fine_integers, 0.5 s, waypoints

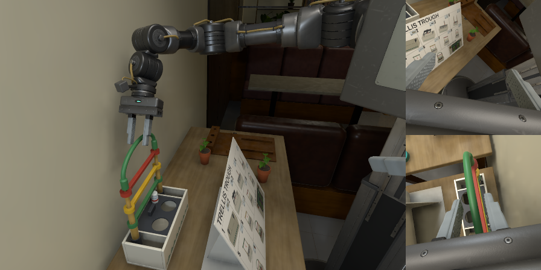R 618 -441 368, 36 38 -85, 71 -70 -2, 34. L 359 52 517, -36 -76 -54, -93 26 25, 110. Camera 768 121 695, -48 -73 -49, -84 54 0
61835,-44091,36813,-26086,-10819,-7309,3374,35874,5211,51655,14340,-16466,4717,11000

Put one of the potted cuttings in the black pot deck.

55957,-48146,38772,-26084,-10828,-7320,3374,35846,5244,51663,14387,-16432,4750,11000
